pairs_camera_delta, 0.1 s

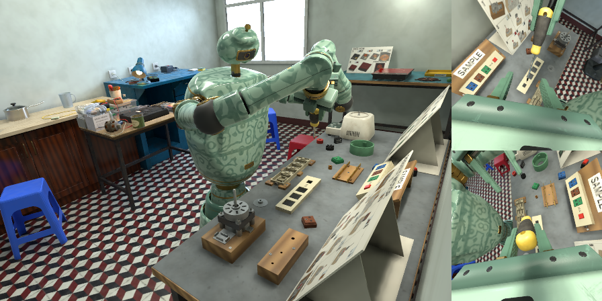R 276 -114 881, 26 42 87, 82 38 -43, 32. L 333 -171 997, -14 95 -28, -95 -4 31, 56. Base. Camera 581, -8 -92 -39

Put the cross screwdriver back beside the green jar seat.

R: position x=+16 y=-2 z=+13 rotation rx=-1.5 ry=-6.7 rz=-16.3 grip=-10 | L: position x=-2 y=+12 z=-4 | base forward=+0 left=+0 turn_left=+0.0
